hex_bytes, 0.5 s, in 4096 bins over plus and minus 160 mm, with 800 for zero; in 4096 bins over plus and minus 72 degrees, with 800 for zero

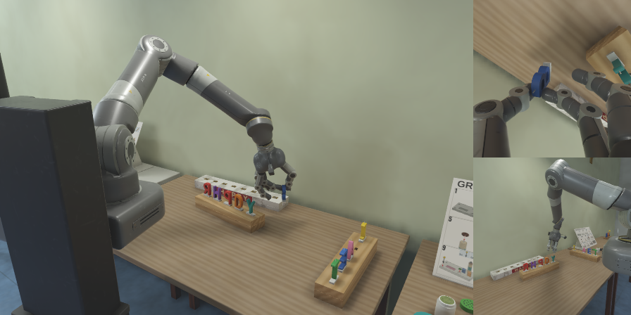R 145 529 1218, 27 94 22, -96 26 10, 6, tips 0 -36 176, 30 39 178, 0 -7 169, -30 38 178. Camera 680, -1 32 95, 100 2 0

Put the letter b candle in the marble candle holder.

327CEC7F077677D613FFF8007B482F800800800800800800800800800
